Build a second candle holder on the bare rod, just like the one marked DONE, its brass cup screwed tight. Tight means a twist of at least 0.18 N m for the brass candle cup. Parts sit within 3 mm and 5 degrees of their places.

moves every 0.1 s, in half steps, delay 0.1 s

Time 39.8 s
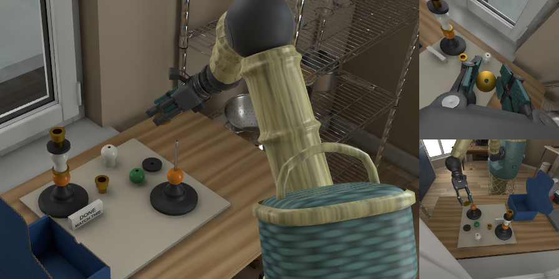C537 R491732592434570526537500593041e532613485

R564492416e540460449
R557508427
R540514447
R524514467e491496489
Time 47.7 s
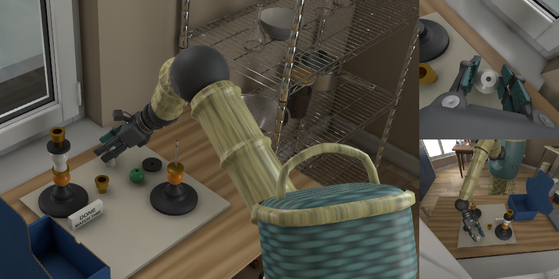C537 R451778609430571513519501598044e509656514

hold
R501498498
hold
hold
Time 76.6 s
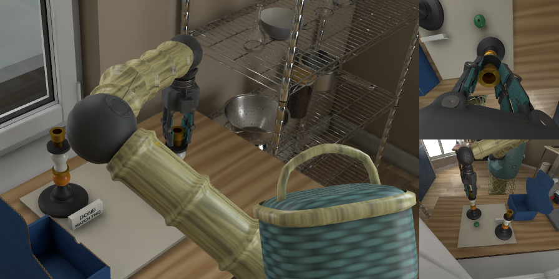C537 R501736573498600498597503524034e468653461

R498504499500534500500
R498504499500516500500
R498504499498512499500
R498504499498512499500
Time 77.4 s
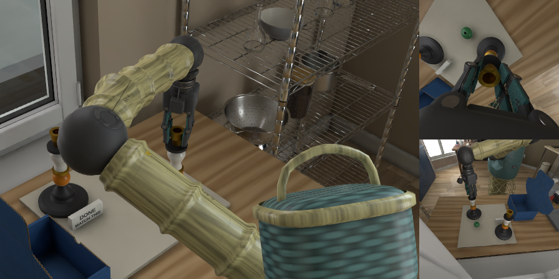C537 R501736573497600499598503479034e465658461

R498506499498512499500e480540503
R504506501498512499500e467578507
R504506501499512498500e455622512
R500506500501508498500e459626511
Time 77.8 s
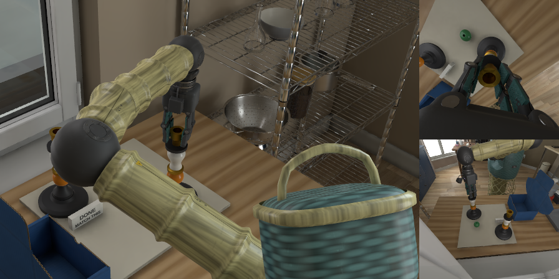C537 R501736573496600499595503470034e460668461

R498506499e477578506
hold
hold
R500506500498500499517
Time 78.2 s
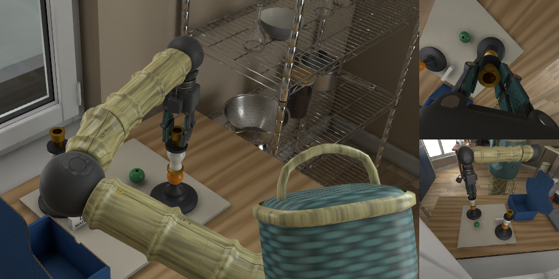C537 R501736573497600500594503466034e455684462

hold
hold
R501500498
R501498498500498500500
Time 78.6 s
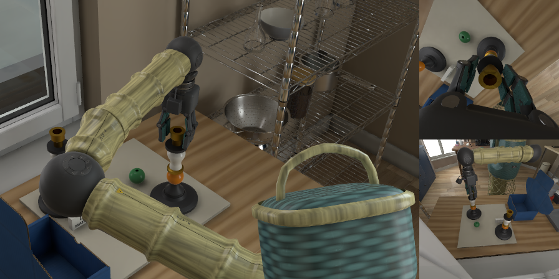C537 R500737573497600499594503466051e455685463

R501498498500474500500
R501500498501442498500e502488499
R502498499502416499500e503484497
R500498500502402499500e505480497
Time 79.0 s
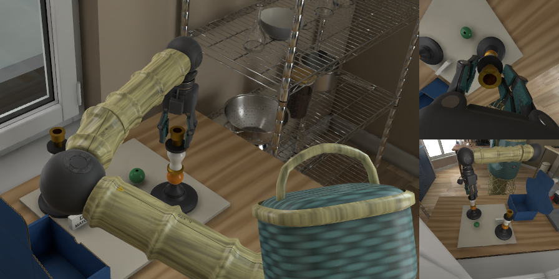C537 R500737573498600498599502486051e455683462

R500498500501396498500e507472496
R501500498501394498500e507474496
R501500498502394501500e508470494
R501498498502394501500e508470494
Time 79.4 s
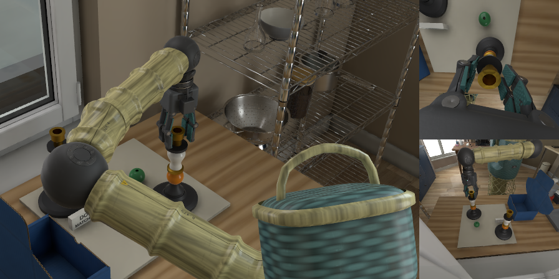C537 R501737573500600498581501559051e456678462

R500498500502394501500e509470496
R500498500502394501500
R500500500502394501500e512464493
R501498498502394501500e514466496
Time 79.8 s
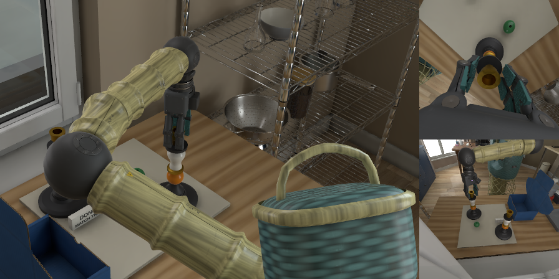C537 R500737573500600499514501599051e459670460

R498498499500394500500e516464496
R500498500500394500500e517462499
R500498500500394500500
R501500498500396500500e523456500
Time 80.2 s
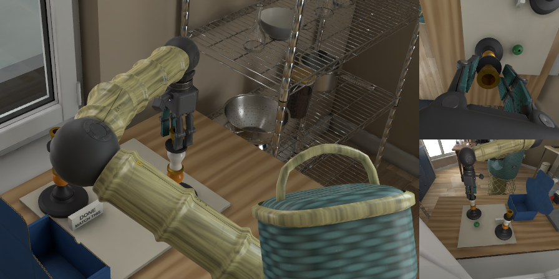C537 R500737573500600500438500578051e462663460

R501498498500394500500e523458500
R500498500500394500500e525458501
R498498499500394500500
R500498500500392500500e533452501
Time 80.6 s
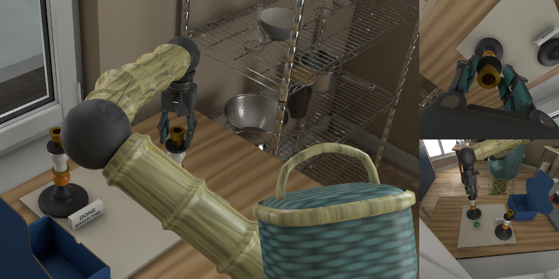C537 R501737573500600500401500510051e467653460

R501498498500390500500e534454504
R501498498500390500500e538450505
R500498500500390500500e544446506
R500498500500388500500e547446510
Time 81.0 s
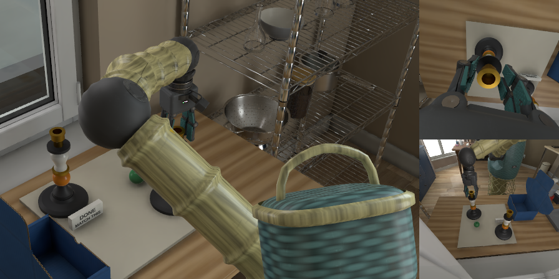C537 R500737573501600500425500434051e475642461

R500498500500388500500e551448511
R501498498500388500500e557448512
R501498498499390502500e563448514
R501498498499390502500
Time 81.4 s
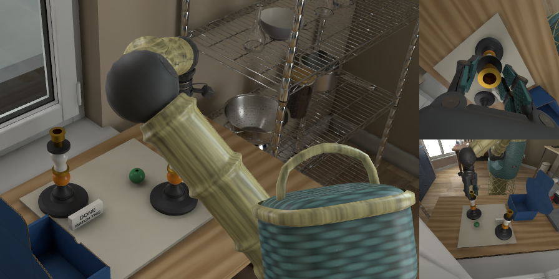C537 R500737573501600500500500400051e486631463

R500498500500390500500e569450520
R500498500500390500500e569456520
R498500499500390500500e576458524
R501498498500388500500e581460528
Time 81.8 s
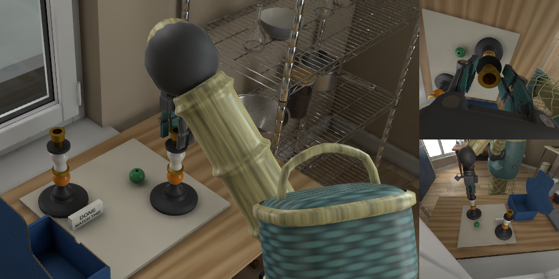C537 R501737573501600500574499433051e501620468

R502498499499392502500
R501498498499410502500e612464543
R500500500500428500500e647468559
R500498500500450500500e626480553
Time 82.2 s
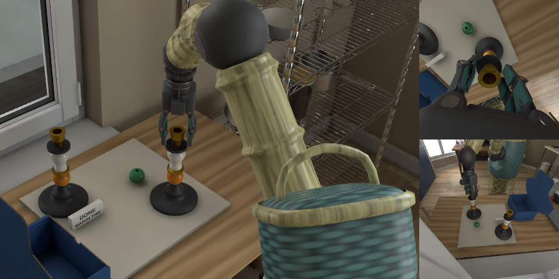C537 R501737573501600500600500504051e522612475

R500496500499478502469
R496498499
hold
hold
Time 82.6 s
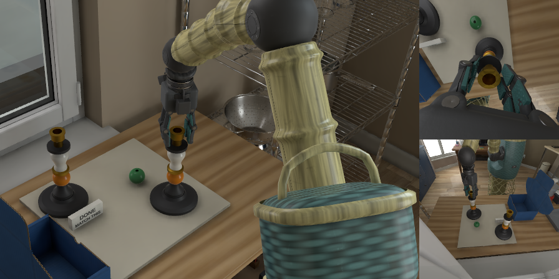C537 R500737573500600499596500527038e538609482

hold
hold
R499498498502534499500e502498501
R501498498501568498500
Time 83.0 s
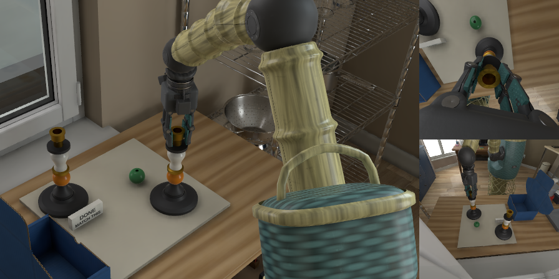C537 R501737573500600499596500527034e539609482

R499498498500592500500
R499498498501606498500e410512459
R499500498501612498500
R499500498501612498500e398526458
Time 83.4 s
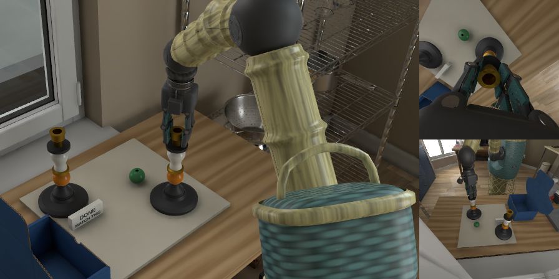C537 R501737573499600500594501465034e529610478

R499500498499612498500
R498500499499612498500e404538466
R498500499499610498500
R498500499499610498500e411546470
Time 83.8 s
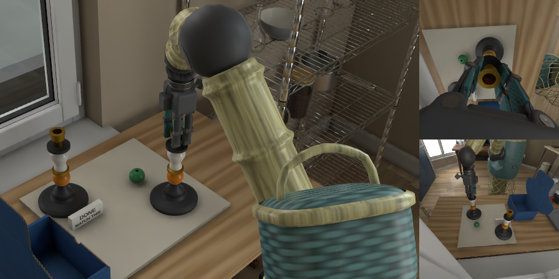C537 R501737573499600500535500406034e510616470

R498500499499612498500
R498500499501612498500e419554477
R498500499500612500500e425556478
R498500499501610498500
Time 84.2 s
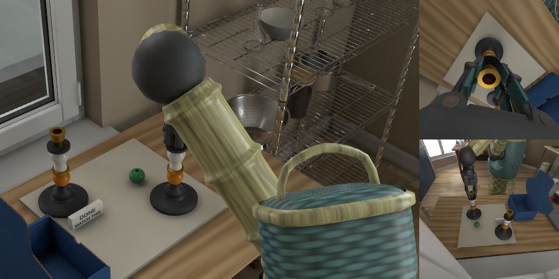C537 R501737573500600500454500411034e493626465

R498500499501610498500e435558485
R498502499501612498500
R498502499501612498500e443560488
R498502499501610498500
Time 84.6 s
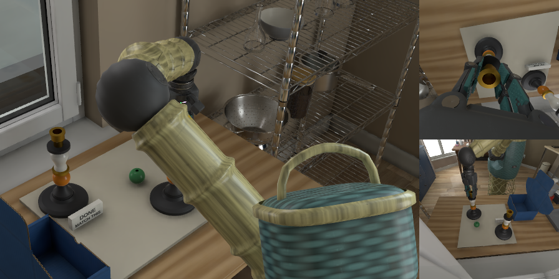C537 R501737573499600500403499476034e480637462

R498502499499612498500e452560492
R498502499499612498500
R498502499499608498500e462556495
R500502500499606498500e465556498
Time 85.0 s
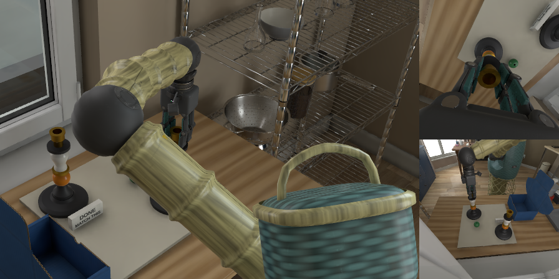C537 R501736573500600500417499556034e470648460

R498502499499606498500e469552499
R498502499498606499500e473548500
R498502499498606499500
R498502499498606499500e479546502
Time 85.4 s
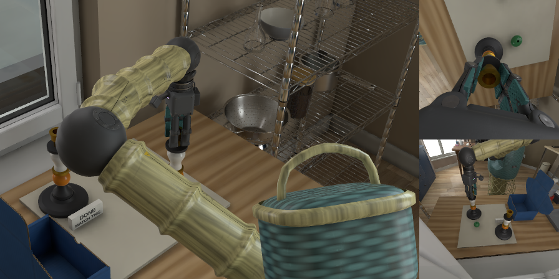C537 R501737573500600500482500598034e464659459

R500502500498606499500
R498502499498606499500e482544505
R498502499498606499500
R498502499498606499500e484540504
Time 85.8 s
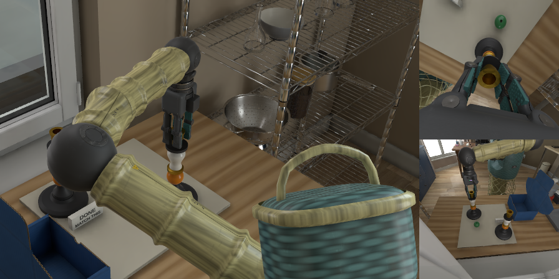C537 R501737573500600500558500581034e459668460

R498502499498606499500
R498502499498606499500e488538505
R500502500500594500500e484550504
R498502499500570500500e486546504
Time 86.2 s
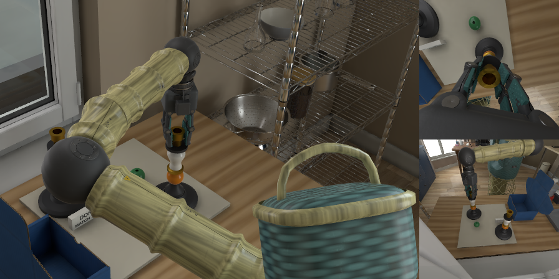C537 R501737573500600500599500514034e457676460

R498502499500550500500
R498502499500542500500e490546507
R498502499500528500500e488556507
hold
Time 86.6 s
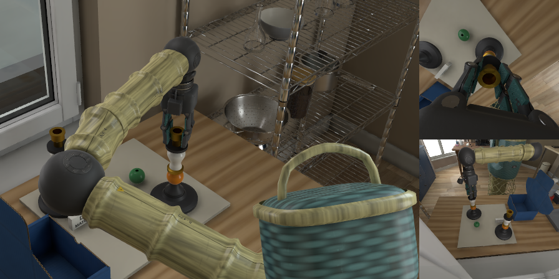C537 R501736573500600500596500471034e454685461

hold
R498502499501500498518
hold
hold
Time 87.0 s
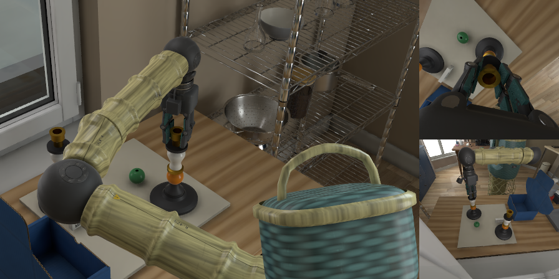C537 R501736573500600500594500466034e453688462

hold
R502500499498498499500
R502500499498474499500
R502500501500442500500e502486499
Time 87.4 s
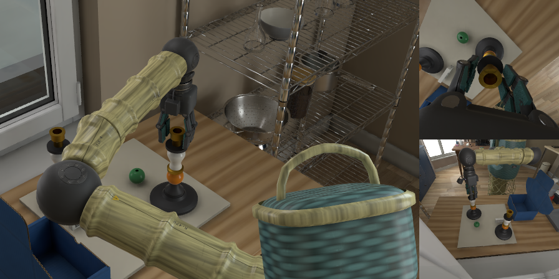C537 R500737573500600500594500467052e453689462

R501498498500416500500e503482497
R501498498500402500500e506476495
R500498500500396500500e507470496
R500498500500394500500e507470496
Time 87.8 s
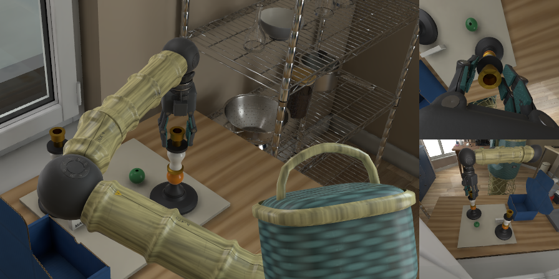C537 R500737573501600500597500523052e454684461

R500498500500394500500e507470496
R501500498500394500500e507472496
R501500498500394500500e509470496
R500498500500394500500e511466497
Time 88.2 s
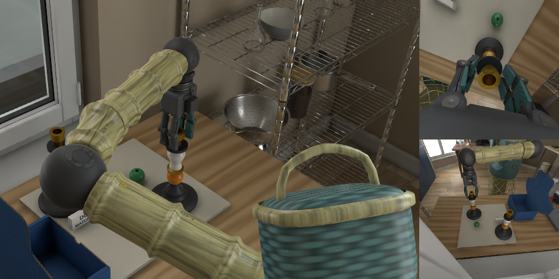C537 R501737573501600500551500586052e456678461

R498498499500394500500e511466497
R500498500500394500500e513464498
R501498498500396500500e513464498
R501498498500394500500e515464498
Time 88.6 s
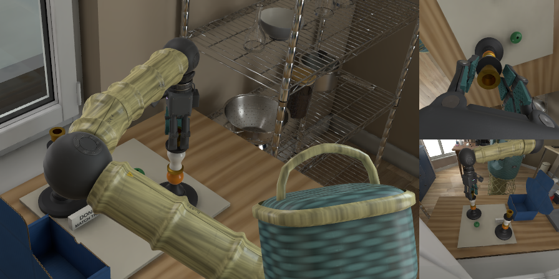C537 R500737573500600500474500597052e458670460

R500498500500394500500
R500500500500396500500e519462499
R500498500500394500500e519462499
R499498498500394500500e521460500
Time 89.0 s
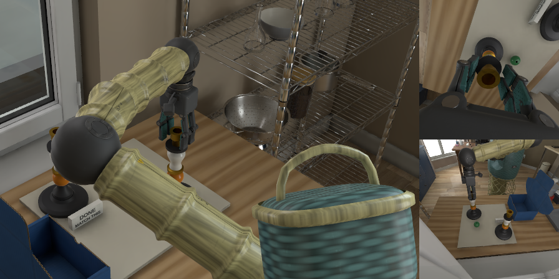C537 R501737573500600500413500549052e462662460

R499498498500394500500
R501498498500392500500e527454501
R500498500500390500500e529456502
R500500500500390500500e532454503
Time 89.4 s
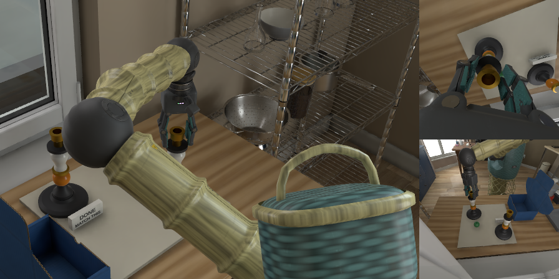C537 R501737573500600500404500471052e468652460

R500498500500390500500
R501496498500390500500e540446505
R501498498500390500500e542450506
R500500500500390500500e547450510
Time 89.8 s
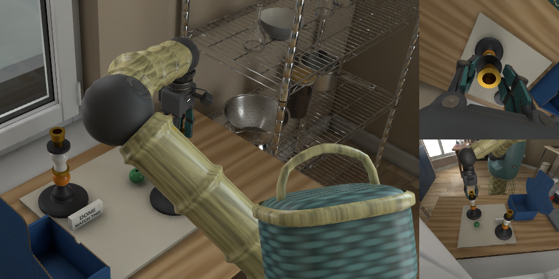C537 R501737573500600500458500409052e476641461

R500498500500388500500e553448511
R500496500499388502500e559446513
R499498498500390500500
R501500498500390500500e566450517
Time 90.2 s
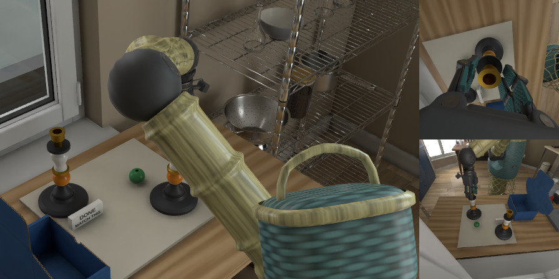C537 R501737573500600500539500408052e487630464

R500498500500390500500
R500498500500392500500e572454523
R502498499499396502500e602448536
R501500498499412502500e648440556
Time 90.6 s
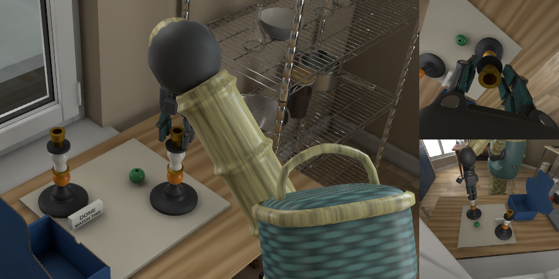C537 R501737573501600500594499467052e503619468

R502498499500428500500e676448570
R500496500500448500500e645470559
R498496499500476500500
R496498499500494500468
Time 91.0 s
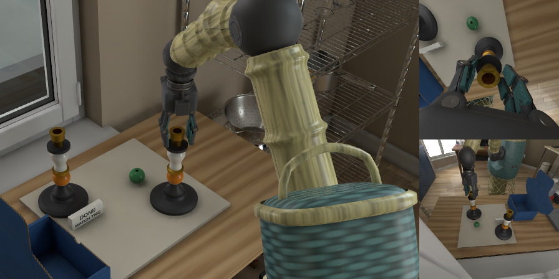C537 R501737573501600500597500522052e534609481

hold
hold
hold
hold
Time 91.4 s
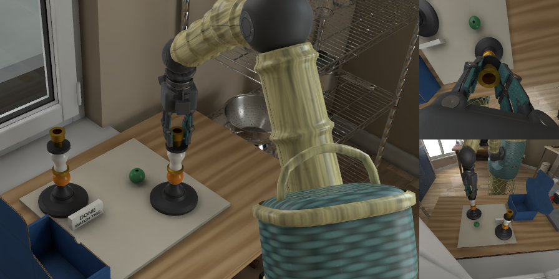C537 R501737573500600500597500525034e537609482

hold
hold
hold
R499500498500536500500e506500502
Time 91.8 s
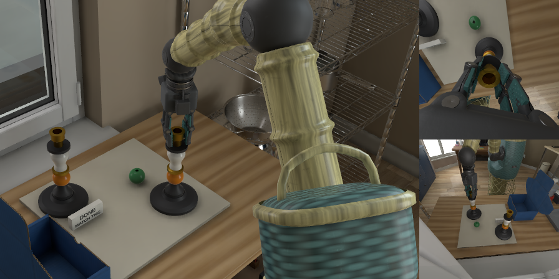C537 R501737573500600500597500525034e537609482

R499502498500572500500
R499502498500596500500
R498502499500610500500e411514462
R498502499501616498500
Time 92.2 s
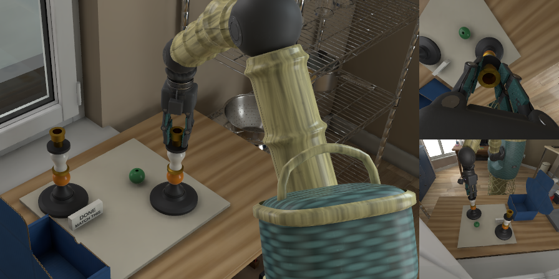C537 R501737573500600500595500470034e532610479

R498502499501618498500e397528460
R498502499501620498500
R498502499501618498500e400542465
R498502499499618498500
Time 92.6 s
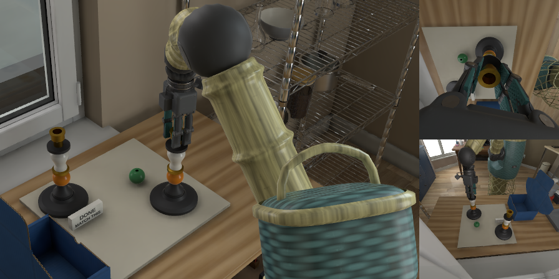C537 R501737573499600500538500407034e512615471

R498502499499618498500e408554471
R498502499499618498500
R498504499501618498500e419560479
R498504499500618500500e423562480
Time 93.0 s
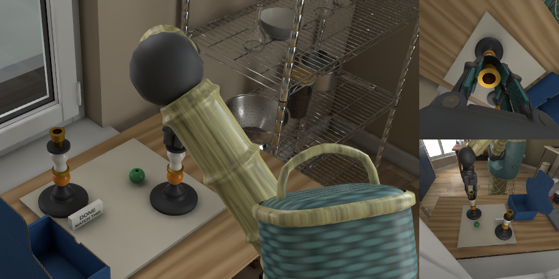C537 R501737573500600500453500412034e494625465

R498504499501618498500
R498504499501616498500e437562486
R498504499501612498500e443560488
R498504499501612498500e448560491
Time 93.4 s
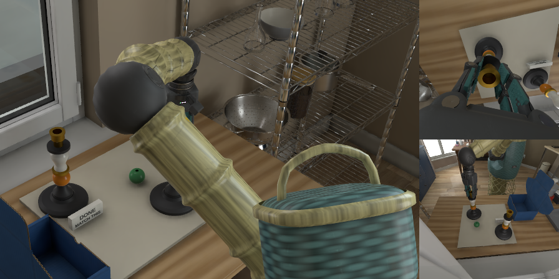C537 R501737573500600500402500479034e480637462

R498504499501612498500e452560492
R498504499499612498500e456560495
R498504499498612499500e459558497
R498504499500610500500
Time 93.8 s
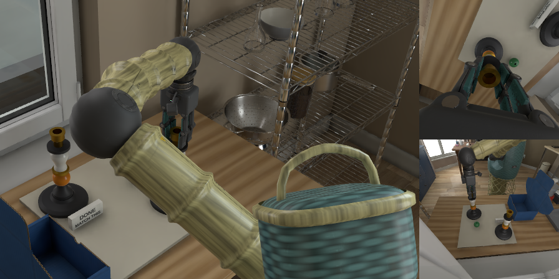C537 R501737573500600500419500559034e470648460

R498504499501608498500e470552497
R498504499499608498500e469554499
R498504499498608499500
R498504499500608500500e477548502
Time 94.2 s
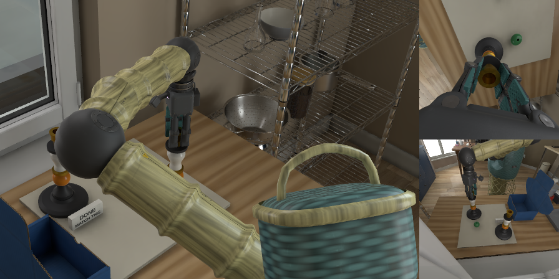C537 R501737573500600500487500599034e464659460

R498504499500608500500
R498504499500606500500e481544501
R498504499500598500500
R498504499500580500500e487534502
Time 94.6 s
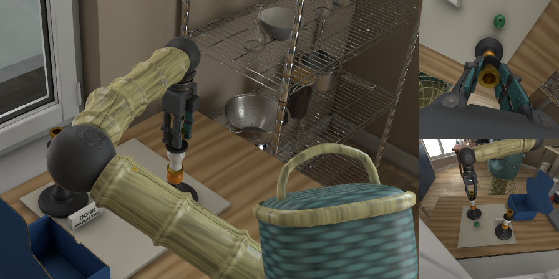C537 R501737573500600500560500580035e460667460

R498504499500548500500
hold
hold
R498504499500506500540
